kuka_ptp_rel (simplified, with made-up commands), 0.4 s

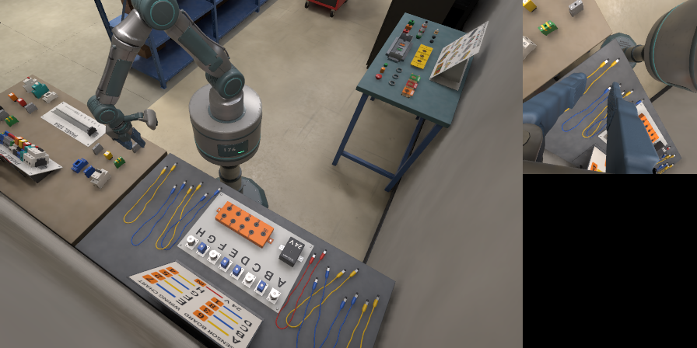R joints 69 26 117 -4 53 -60, 161 -385 279, -15 23 -96, 13 97 21, 38. Torso joints 400. Base. Camera 1019 -147 1254, -52 18 -84, 25 97 5

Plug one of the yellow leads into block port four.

PTP_REL {A1 -2.53, A2 11.21, A3 -6.52, A4 -3.12, A5 8.15, A6 11.92}
